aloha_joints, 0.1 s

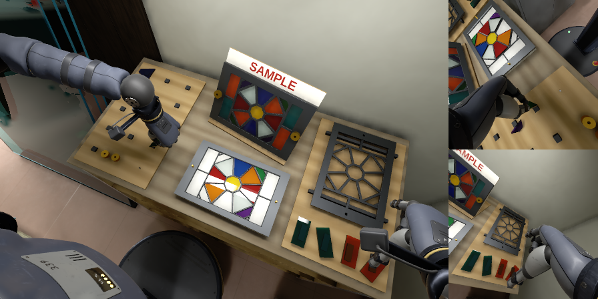R joints 11 106 -1 119 91 -59 32, 460 -402 249, 0 0 -100, 100 0 0, 72, tips 15 -12 123, 15 106 124, 6 44 74, -10 40 66, -21 39 60. L joints 99 43 -111 113 94 -67 -17, 427 168 59, -7 49 -87, -7 87 49, 0, tips 14 -39 125, 17 -51 126, 6 -45 63, -10 -42 56, -22 -41 51. Torso joints 671. Base. Camera 270 -194 708, 34 25 -91, 54 -84 -3
[1.729, 0.748, -1.933, 1.971, 1.649, -1.174, -0.295, 0.00, 0.014, -0.039, 0.125, 0.017, -0.051, 0.126, 0.006, -0.045, 0.063, -0.010, -0.042, 0.056, -0.022, -0.041, 0.051, 0.200, 1.858, -0.009, 2.068, 1.588, -1.038, 0.557, 0.75, 0.015, -0.012, 0.123, 0.015, 0.106, 0.124, 0.006, 0.044, 0.074, -0.010, 0.040, 0.066, -0.021, 0.039, 0.060, 0.671, 0.000, 0.000, 0.000]

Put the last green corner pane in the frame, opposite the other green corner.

[1.703, 0.697, -1.875, 1.908, 1.793, -1.231, -0.522, 0.00, 0.016, -0.051, 0.121, 0.018, -0.041, 0.122, 0.006, -0.045, 0.063, -0.010, -0.042, 0.056, -0.022, -0.041, 0.051, 0.194, 1.858, -0.005, 2.066, 1.589, -1.037, 0.556, 0.75, 0.015, -0.012, 0.123, 0.016, 0.106, 0.124, 0.006, 0.044, 0.074, -0.010, 0.041, 0.066, -0.021, 0.039, 0.060, 0.671, 0.000, 0.000, 0.000]
